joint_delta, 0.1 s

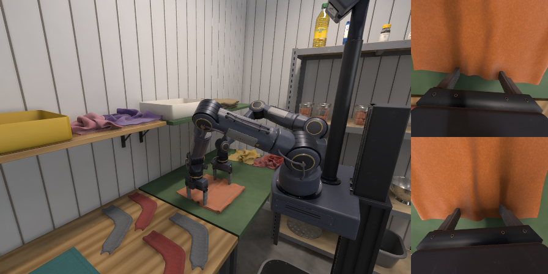R joints 4 76 29 82 -68 53 -28, 499 -32 17, -3 0 -100, 100 -1 -3, 91. L joints 19 63 17 90 -58 42 -53, 500 215 17, -3 0 -100, -100 1 3, 91. Torso joints 591. Base. Camera -39 904 585, 56 -79 -27, -82 -58 1

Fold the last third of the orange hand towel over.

R500504498498499498500490 L500503499498499498500490 B500500500
